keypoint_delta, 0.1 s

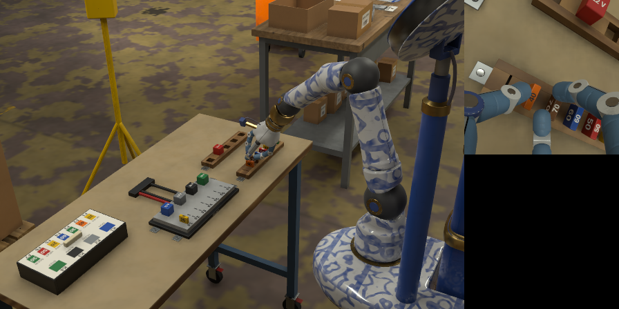R 31 960 1651, -46 84 28, 52 0 86, 24, tips 0 -20 146, 17 10 146, -17 10 147. Base. Camera 1023, -2 50 86, 100 3 0

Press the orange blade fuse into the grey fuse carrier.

R500508499498500497503500505t500500500i500500500m500500500
